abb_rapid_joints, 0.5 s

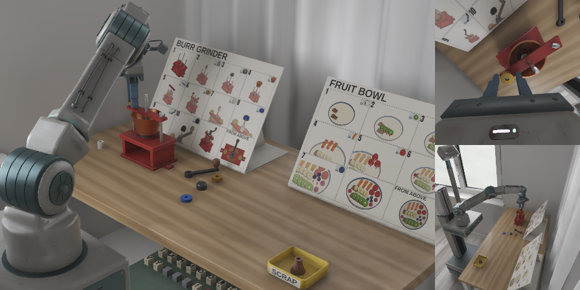R joints -16 55 43 60 -35 76 -98, 596 380 160, 0 0 -100, -49 -87 0, 37. Torso joints 494. Camera -546 -1069 858, 65 64 -41, 70 -71 1
MoveAbsJ [-16.0,55.4,42.5,59.8,-34.9,76.0,-97.6], vmax, fine, tool0;
g_MoveTo 37.0;
Set_torso [494.2];

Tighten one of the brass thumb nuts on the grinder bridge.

MoveAbsJ [-14.1,57.1,47.9,59.8,-39.9,77.6,-130.7], vmax, fine, tool0;
